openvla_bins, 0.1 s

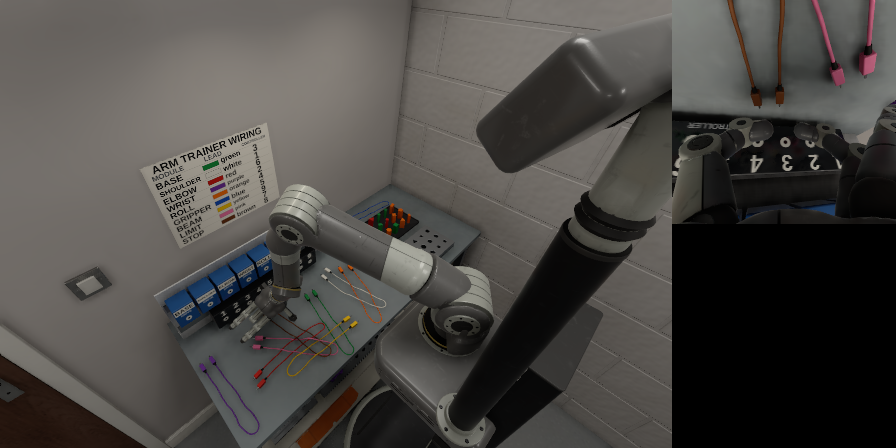R -270 322 1179, -44 49 75, -59 48 -65, 25, tips 0 -26 158, 30 124 158, 0 23 160, -30 124 158. Base. Camera 1084, -2 -74 -67

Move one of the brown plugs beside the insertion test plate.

119 129 137 128 127 127 42 128 128 128 128 128 128 128 128 128 128 128 128 128 128 128
